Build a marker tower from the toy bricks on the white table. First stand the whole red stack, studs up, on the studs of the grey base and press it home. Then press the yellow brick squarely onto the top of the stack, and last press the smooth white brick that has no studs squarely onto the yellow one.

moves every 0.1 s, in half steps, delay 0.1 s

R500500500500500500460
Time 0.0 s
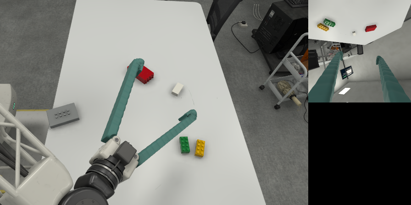C555 R523631353540526588423458548190e387543325

R500484502500498498460
R499462504498494498460
R494468523495484495500
R490500552492472489460
R489534569490466487460
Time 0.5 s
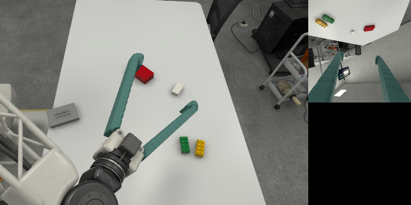C555 R522626358532528591417463541173e390544327

R487548573490464485460
R487554569490464485460
R486558567490462487460
R486554567490462487460
R488556567490464487460
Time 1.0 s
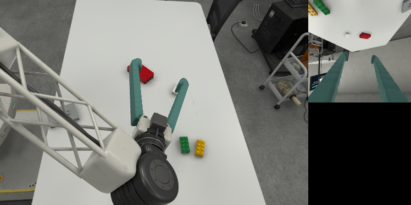C555 R519640377504536593404477514128e407553331

R486556567490464487466
R486556567490464485500
R486556567490464485500
R486556565488466488500
R486556565488466488500
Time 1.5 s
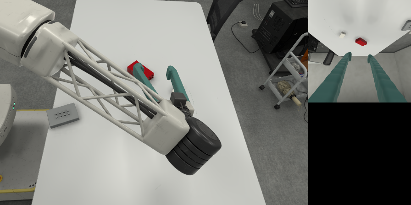C555 R515655394480546587402488483094e422561341

R486554567490464485500
R488556567490464485500
R488558565488466488500
R488554565488466488500
R488556567488464486500
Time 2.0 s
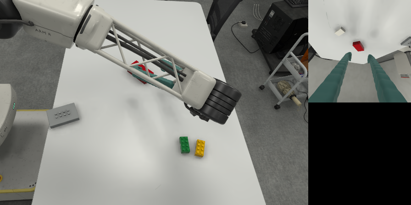C555 R512670411460558571412496453094e434568357

R486556565490464485500
R486556565490466485500
R485554557490468487500
R484548551490470487500
R484540537492478489500
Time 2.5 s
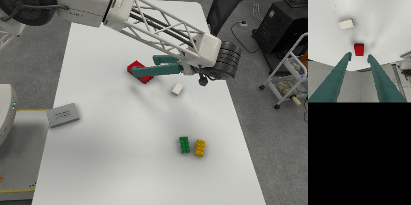C555 R508684427448569551430500428094e440573376

R482532527495486493500
R486520514495492497500
hold
hold
R500500498
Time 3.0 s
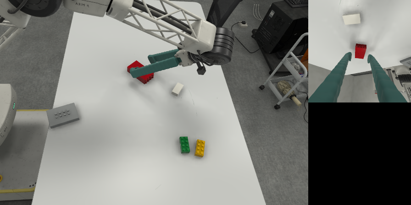C555 R506689431447572544436500423094e440573381

hold
R498504502502500500490
R491518509507500505500
R484534515510500511500
R482544515512500514500
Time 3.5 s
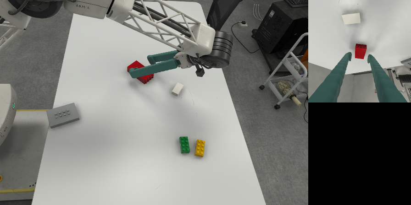C555 R504692432444569547436500423093e442575381

R484542515512500514500
R485534510510500511500
R489524508505502507500
R494510503503502504500
hold
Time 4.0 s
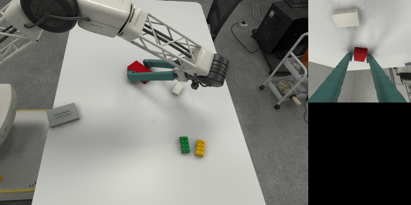C555 R501700435439560552435500424084e448582379

hold
R498502500500500500460
R498502500500500500460
R500502500500500498460
hold
R500502502502500500500
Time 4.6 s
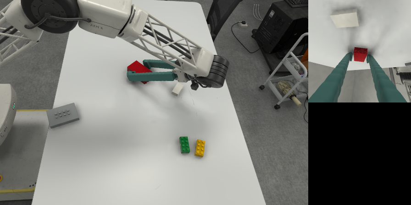C555 R501700435439561551435500424079e448582379

R500502502502500500460
R500502502502500500460
R500502502502500500490
R500502502502500500490
R500502502502500500490
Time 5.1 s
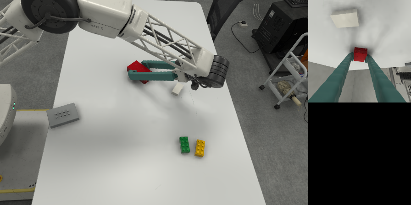C555 R501700435439560552435500424064e448583379

hold
hold
hold
hold
R500478500497502496500
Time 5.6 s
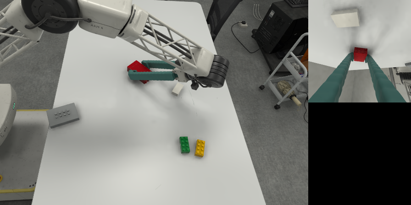C555 R501700435439560552436500424064e448583379

R498454498493502493500
R486438488484504486500
R477438479477506483500
R465446469475506480500
R453464459475506480500
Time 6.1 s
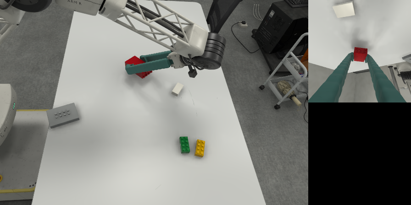C555 R497687431449573545432497427064e431564381

R446478452473506480500
R443484448473506480500
R441488449471504480500
R439488447471504480500
R439490447469506481500
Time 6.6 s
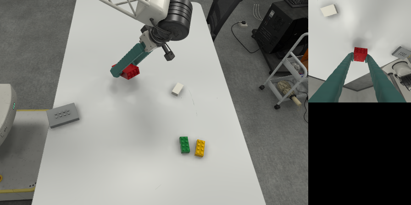C555 R481683418465589530427494432064e399540382

R439490445468506479500
R437490445468506479500
R434488444468506479500
R432488440468508479500
R430488438468508477500
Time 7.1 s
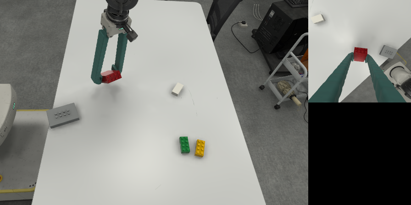C555 R465681403486599506421492440064e363524384

R429486436468508477500
R428486439466508477500
R428488439466508479500
R428488439468508479500
R429488436468508479500
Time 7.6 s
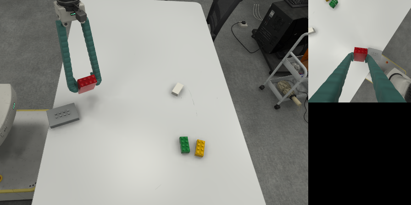C555 R446678387507597478415494448064e327517383

R429488436468510479500
R428494439469510481500
R432500442471510480500
R446514454475508484500
R465526469480506487500
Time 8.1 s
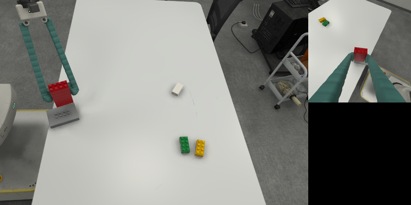C555 R428677372524584452411500455064e307516377

R483534484487506494500
R495530495493504497500
R500518500
hold
hold
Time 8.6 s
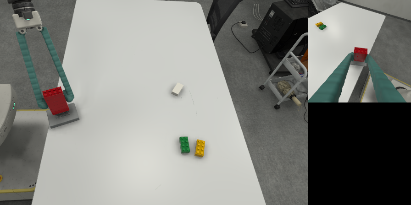C555 R426683370526580446410500457064e313516380

hold
R503512495
R505522493498500500500
R505522493
R503514495
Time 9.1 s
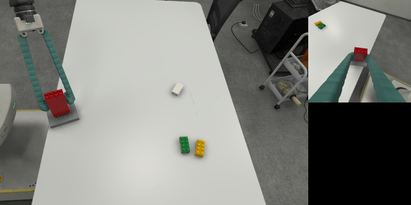C555 R427687369526580445410499457064e316516382

hold
hold
hold
R498500500502500502500
hold
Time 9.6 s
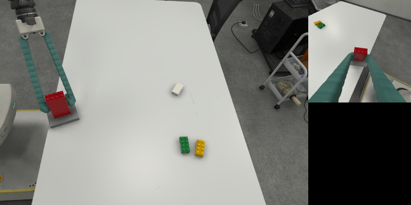C555 R427687369525580446410499457064e316516382

hold
hold
hold
R500502500498500500500
hold
R500504500
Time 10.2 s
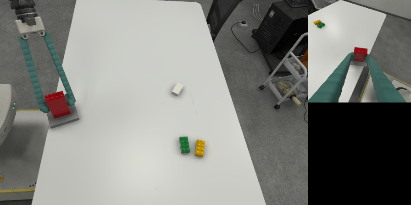C555 R427688369525580446410499457064e317516382

R500506498
R500506498500500500500
hold
hold
R500506498500500500515
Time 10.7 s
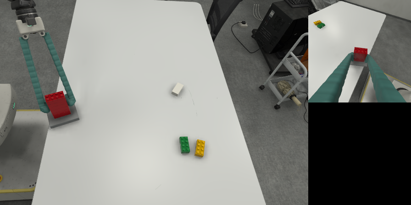C555 R427688369525580445410499457064e317516382

hold
hold
R502504498
hold
hold
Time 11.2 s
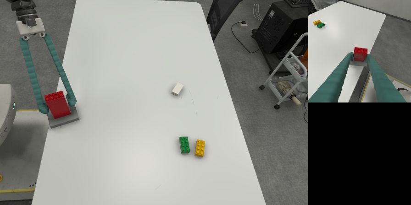C555 R427688368525580445410499457079e318516382

R500500500
hold
hold
R500472500
R500442500
R498418500
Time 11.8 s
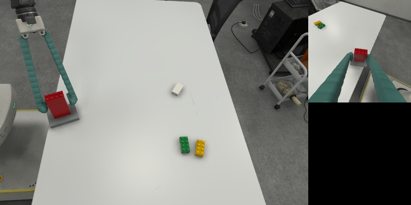C555 R427683369525580445410499457080e313516380

R500410500
R500408500
R500416498
R500448498
hold
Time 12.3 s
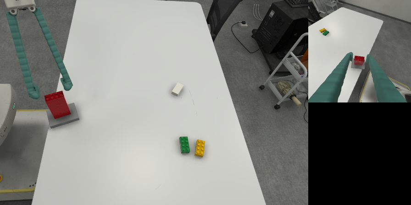C555 R427662369526580446410500457080e300516373

hold
hold
R500500500
R500500498507500503460
R501500494515500508460
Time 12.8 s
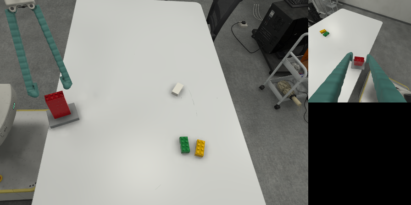C555 R427662369525581447410499457080e300516373

R504498489524500510460
R504498489526500510500
R504498489524500510460
R503500491519500507462
R503500493513500506500
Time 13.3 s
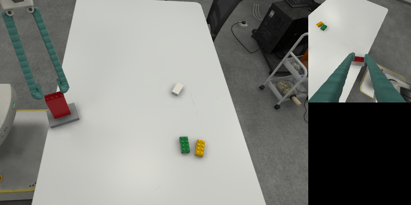C555 R428662366516593466410500457046e294517375

R501506496507500503500
R502514500
R500516500
R500514500
R500510500
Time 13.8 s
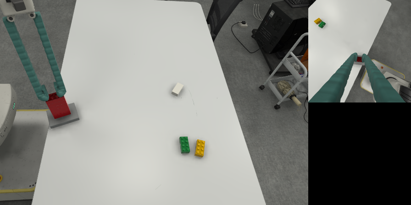C555 R428665365515594469410500457026e296517376

hold
hold
hold
R499506496
R499512496502500500500
R499516496
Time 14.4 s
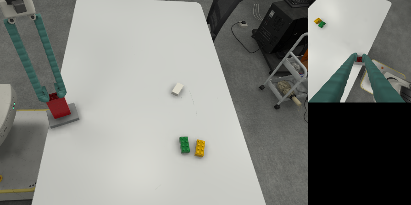C555 R428666365515594470410501457027e296517376

R500520498
R500520498
hold
hold
R500524498
R500526502
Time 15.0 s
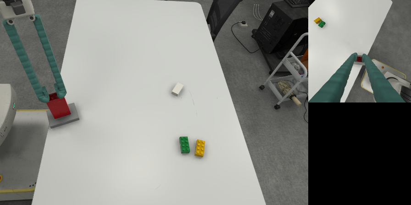C555 R428666365515594471410501457026e296517376

R499530504
R499532504
R498530502
R498530502
hold
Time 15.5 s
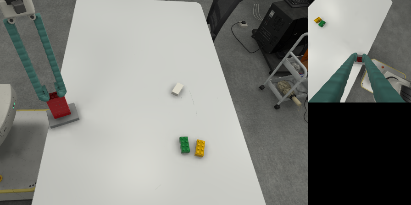C555 R428666367515594470410501457026e296517376

hold
hold
R501532494
R503532491
R504532487
R506534487
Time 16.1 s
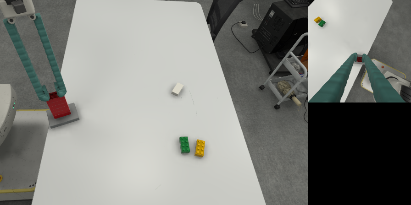C555 R428666367515594471410501457026e296517376

R506534485
R506534485
R506534485
hold
hold
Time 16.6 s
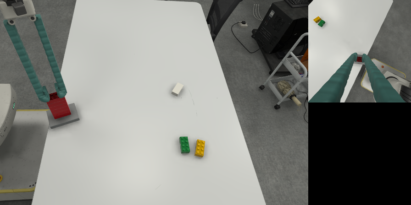C555 R428666366514595472410501457026e296517376

R504534487
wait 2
R502534488
R500534488
R498534486
R500534488
R504534489
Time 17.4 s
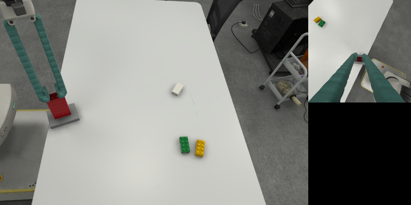C555 R428666366515595472410501457026e296517376

R509534493
hold
hold
R507534491
R504534489
R502534489
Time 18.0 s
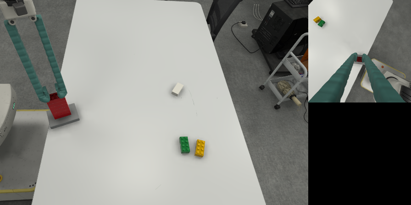C555 R429666366514595471410500457026e297517376

hold
hold
R503526491
R501516494
R501506496
R501496496
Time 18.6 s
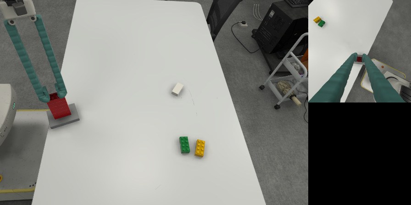C555 R429666365514595471410500457026e296517376

R504494489
R507496483
R506502487
R503504493
R500510500
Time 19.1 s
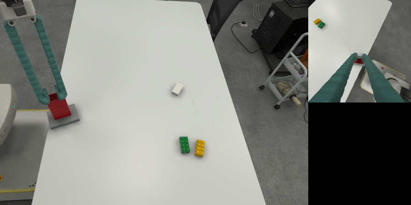C555 R430665363515594470410500457026e297517376

R500516500
R500522500
R502528498
R502530498
R501534496
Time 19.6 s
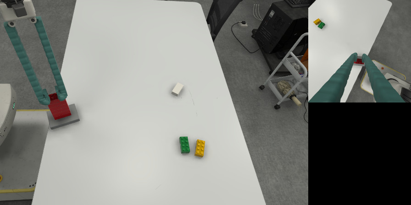C555 R430666363515594470410500457026e297516376

R503534493
R503534491
hold
R503534493
hold
